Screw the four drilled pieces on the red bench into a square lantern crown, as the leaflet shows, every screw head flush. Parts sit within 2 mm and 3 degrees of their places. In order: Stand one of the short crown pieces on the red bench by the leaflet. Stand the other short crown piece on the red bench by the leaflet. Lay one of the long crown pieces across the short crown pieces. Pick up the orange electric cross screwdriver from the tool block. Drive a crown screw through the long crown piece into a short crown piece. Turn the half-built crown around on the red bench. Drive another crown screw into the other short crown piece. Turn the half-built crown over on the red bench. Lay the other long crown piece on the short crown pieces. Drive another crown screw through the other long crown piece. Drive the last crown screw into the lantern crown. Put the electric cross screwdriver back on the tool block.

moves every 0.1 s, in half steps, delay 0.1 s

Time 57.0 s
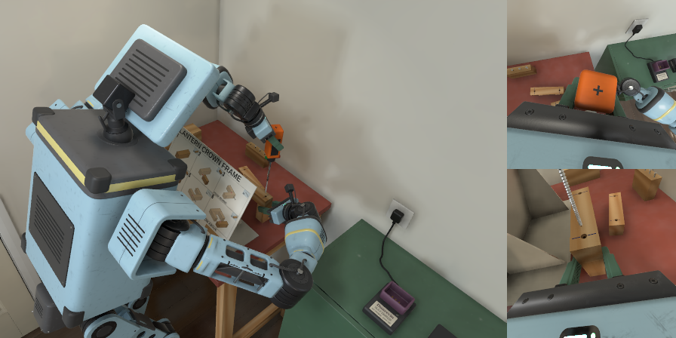C541 R527753494441550564574501567038e537711386 L533682496562577517528499404042e436639530

L500498500
hold
L500500500
L500510500500502500500
L500520500
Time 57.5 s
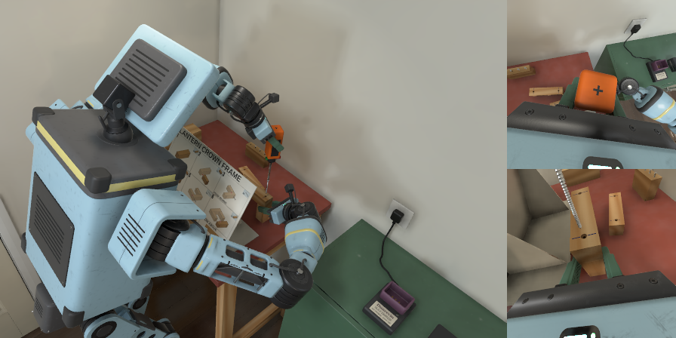C541 R527753494441550564574501567038e537711386 L534683495562576517527499404042e436639529

L500526500
L499526499
L499532499
L500538500
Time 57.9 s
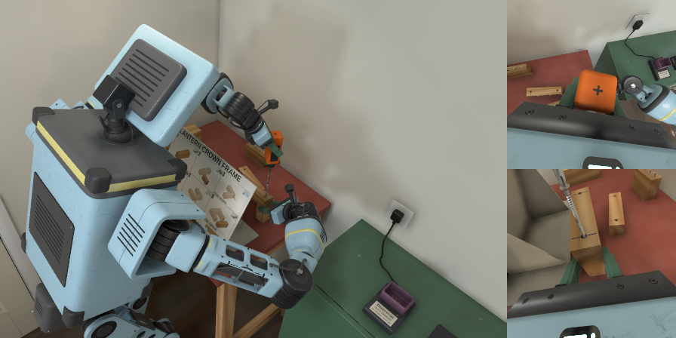C541 R527753494441550564574501567038e537711386 L534689495562576517527499404042e437642530

L500534500
L500524500
L500518500
L500516500
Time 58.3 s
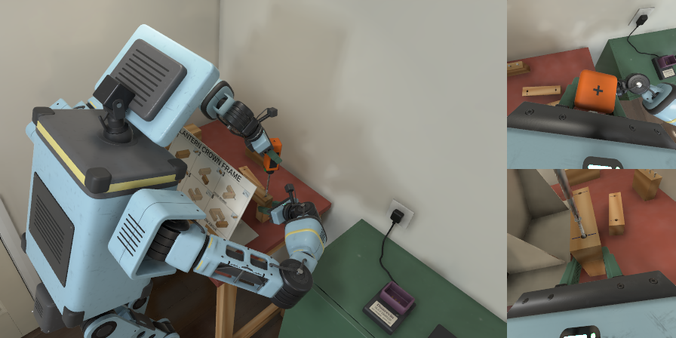C541 R527753494441550564574501567038e537711386 L534695495562577517527499404042e438644531

L503514500
L504518501
L504520501
hold
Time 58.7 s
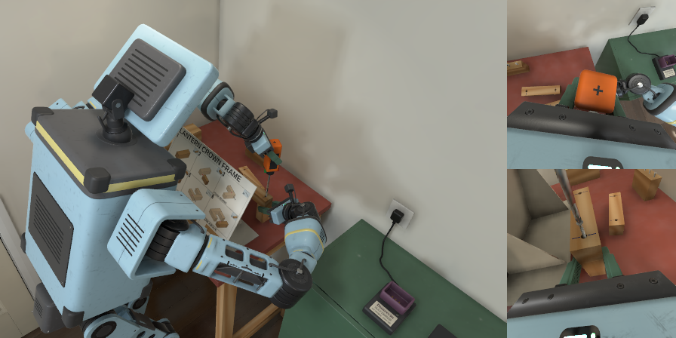C541 R527753494441550564574501567038e537711386 L534695495563576517527499404042e438645531

hold
hold
hold
L504526501
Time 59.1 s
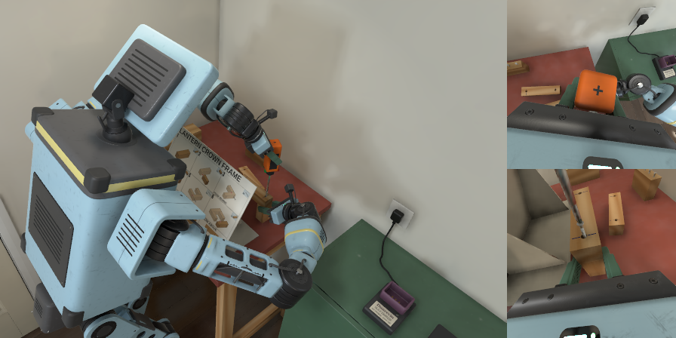C541 R527753494442550564574501567038e537711386 L534696495562576517527499404042e438645531

L507534501
L507536501
hold
hold
